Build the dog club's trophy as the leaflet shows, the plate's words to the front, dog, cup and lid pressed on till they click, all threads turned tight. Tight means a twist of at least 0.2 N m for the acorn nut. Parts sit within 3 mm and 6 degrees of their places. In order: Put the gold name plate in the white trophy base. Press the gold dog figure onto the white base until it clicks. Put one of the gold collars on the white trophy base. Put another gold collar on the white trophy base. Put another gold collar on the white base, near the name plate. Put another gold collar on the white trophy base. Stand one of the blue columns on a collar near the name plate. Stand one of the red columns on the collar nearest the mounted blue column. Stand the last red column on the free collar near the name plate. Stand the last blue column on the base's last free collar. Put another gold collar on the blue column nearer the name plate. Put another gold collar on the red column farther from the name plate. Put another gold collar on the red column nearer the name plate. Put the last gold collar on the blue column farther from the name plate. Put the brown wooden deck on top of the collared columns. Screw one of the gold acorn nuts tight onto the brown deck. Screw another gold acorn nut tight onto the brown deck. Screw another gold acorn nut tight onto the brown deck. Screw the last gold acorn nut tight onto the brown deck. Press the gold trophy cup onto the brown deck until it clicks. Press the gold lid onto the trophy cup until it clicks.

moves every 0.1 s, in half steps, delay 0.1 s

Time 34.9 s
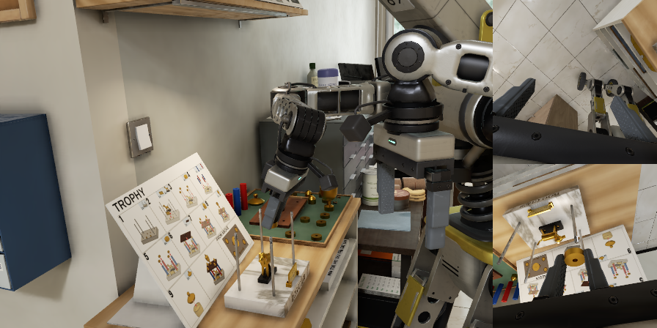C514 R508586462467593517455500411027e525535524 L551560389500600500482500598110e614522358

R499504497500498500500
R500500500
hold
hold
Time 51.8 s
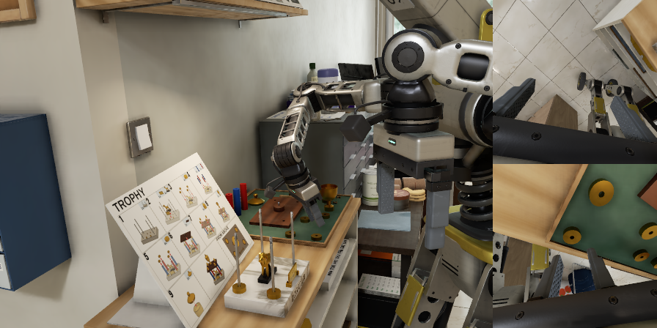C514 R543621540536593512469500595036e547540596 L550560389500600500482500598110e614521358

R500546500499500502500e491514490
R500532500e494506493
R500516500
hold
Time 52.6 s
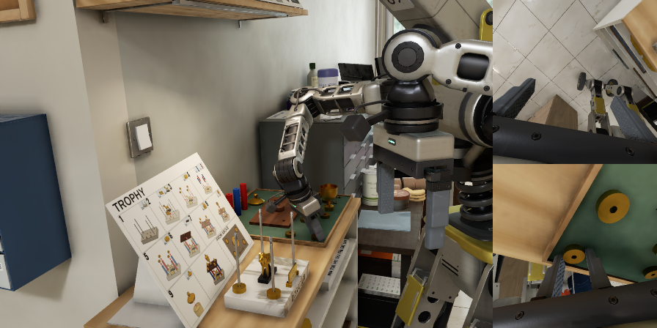C514 R543630540535593512468500595029e545544593 L550560389500600500482500598110e614521358

hold
R500496500
R498478499500500500492
R499454497
R497426492500498500500
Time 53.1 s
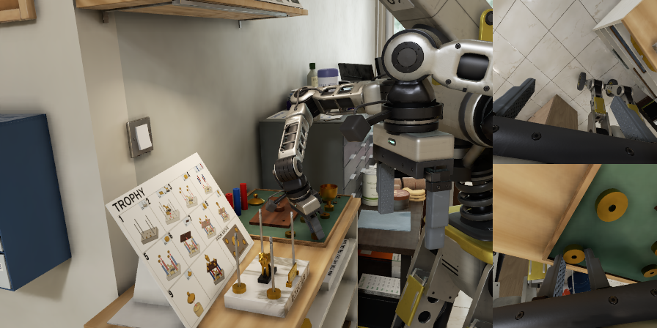C514 R543628540535593512468500595029e545543593 L550560389500600500482500598110e614521358

R491406484500494500500
R486402469501488498500
R480406453501484498500e465460463
R472420435501478498500
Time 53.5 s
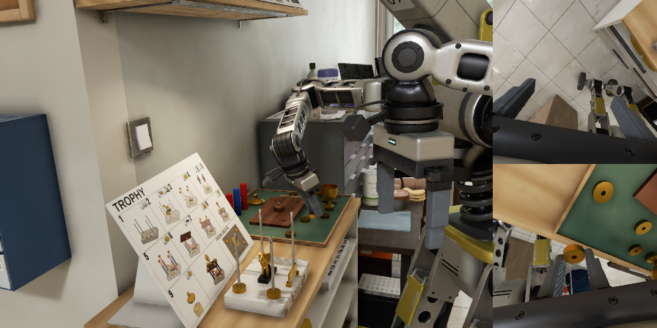C514 R541609536534593513464500593029e545537594 L551560389500600500482500598110e614521358

R464434423500474500500
R461448414500472500500
R459458408500470500500
R459464407500470500500
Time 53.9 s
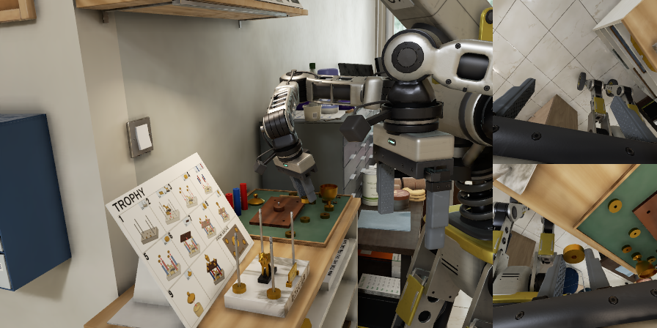C514 R534594520531593520448500585029e533530578 L550560389500600500482500598110e614521358

R459466408500470500500e466478396
R461472418500472500500
R469478432499478502500
R480496458499486502500
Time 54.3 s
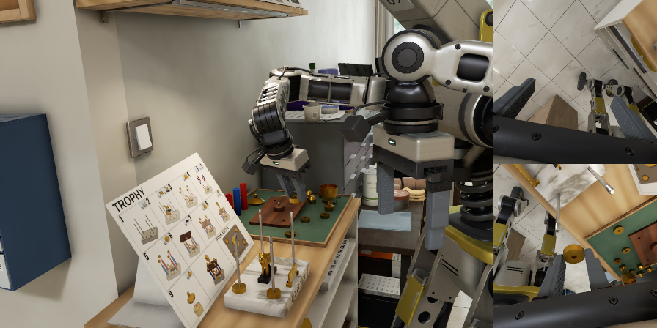C514 R525587501527592527430500571029e525526556 L550560389500600500482500598110e614521358

R490514481
R498514495498498499500
hold
hold
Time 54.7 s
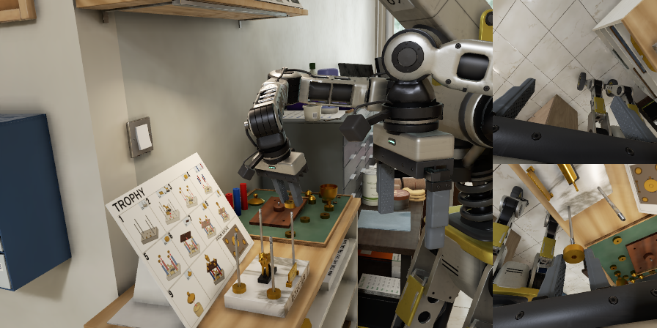C514 R522587495525593528425500566029e524526549 L550560389500600500482500598110e614521358

hold
R500512500502500501500
R501522503
R502524501
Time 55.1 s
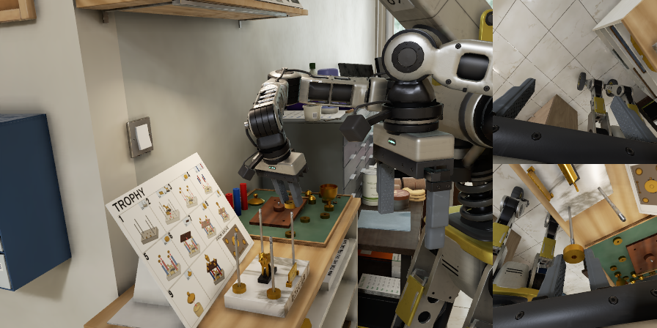C514 R522588495525593528425500566029e524527549 L550560389500600500482500598110e614521358

R500520500
R500512500
hold
hold
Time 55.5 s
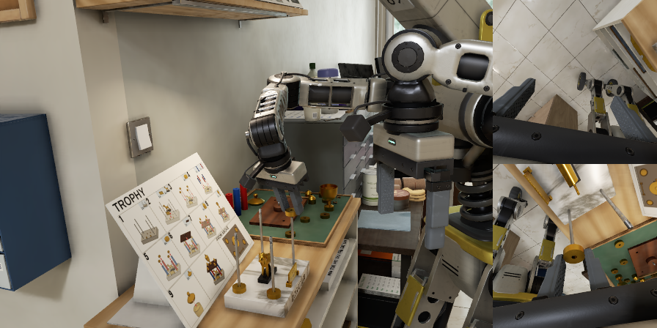C514 R522593495525593528425500566029e524529549 L550560389500600500482500598110e614521358

R500522500
R500546500
R500574500e497532490
R498592499
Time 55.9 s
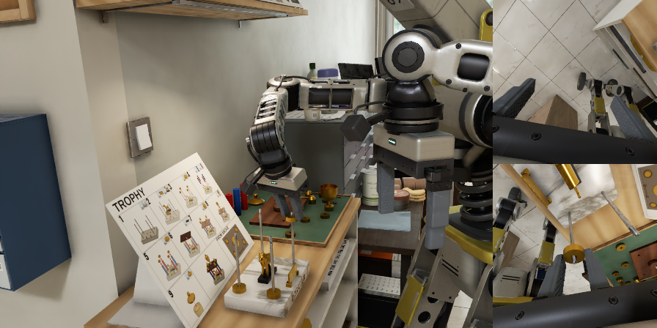C514 R522597495525593528425500566029e524532548 L550560389500600500482500598110e614521358

R500600500
R500594500
R500572500
R500546500
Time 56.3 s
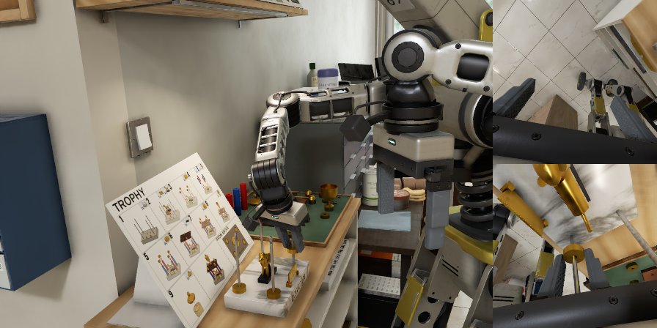C514 R522618495525593529425500566029e523543545 L550560389500600500482500598110e614521358

R500522500
hold
hold
R500500500500500500513
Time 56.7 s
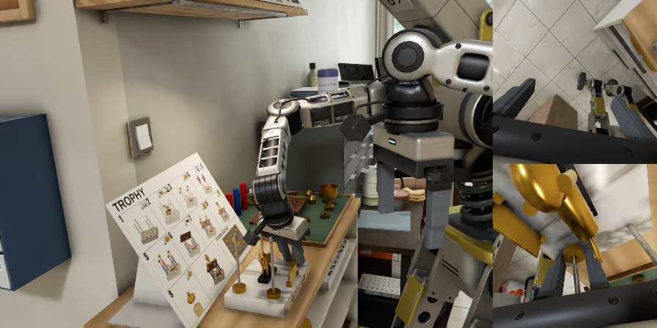C514 R522624495524593528425500566029e524546545 L550560389500600500482500598110e614521358

hold
hold
hold
R500496500
R500478500
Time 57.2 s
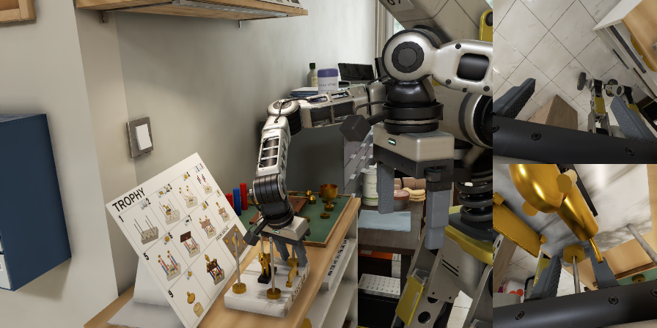C514 R522624495524593528425500566042e524546545 L550560389500600500482500598110e614521358

R500454500e497466507
R500424500
R500402500
R500392500
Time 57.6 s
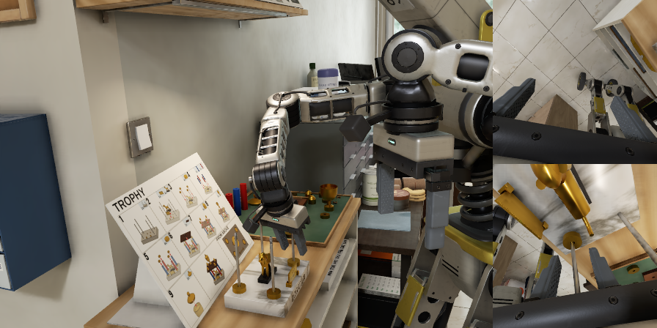C514 R522615495524593528425500566042e523540546 L550560389500600500482500598110e614521358

R500394500
R500414504e505452515
R501440513500498500500
R501480535500494500500
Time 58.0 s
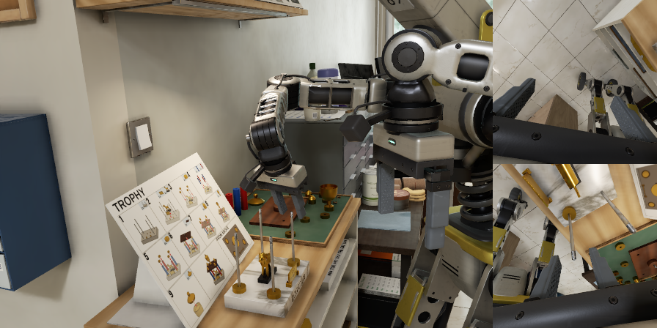C514 R522593495524593528425500566042e524529549 L550560389500600500482500598110e614521358

R503514559501492498500
R503536581501490498500
R504546594500486500500
R503552600500486500500e527512579
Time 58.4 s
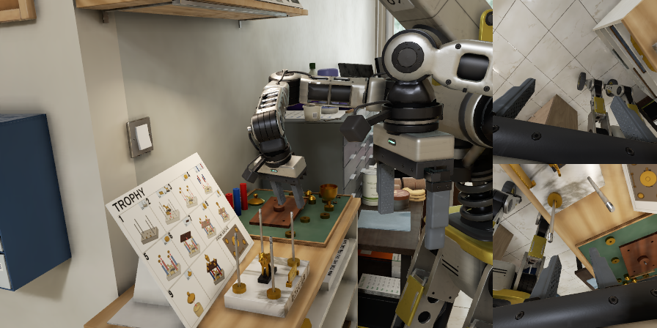C514 R523593507523593529421500562042e526529560 L550560389500600500482500598110e614521358

R503550600500486500500e532512577
R503548600502486501500
R504550598502486501500
R503548591500486500500
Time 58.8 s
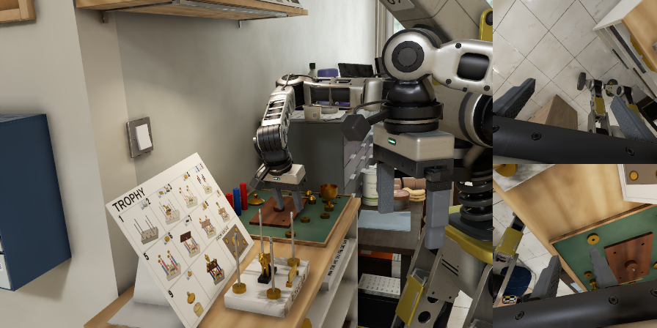C514 R524604529519593532415499553042e533532578 L550560389500600500482500598110e614521358

R502542582501488498500
R502538555501492498500
R501534526
R501520509
